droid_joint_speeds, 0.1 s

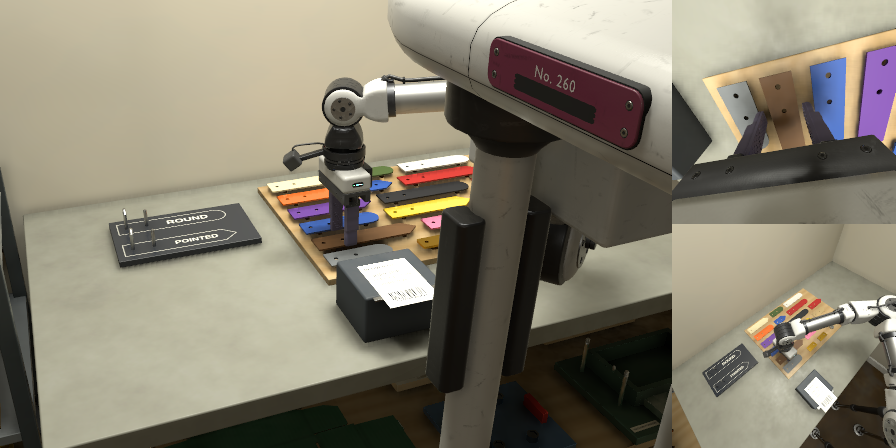R joints 53 98 -92 116 97 -85 -27, 675 38 40, -1 0 -100, 100 -1 -1, 50. Torso joints 615. Base. Camera -343 493 620, 82 -35 -45, -39 -92 1

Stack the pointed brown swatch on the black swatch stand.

[0.00, -0.03, -0.04, 0.00, -0.04, 0.02, 0.00, 0.54, 0.000, 0.000, 0.000, 0.00]
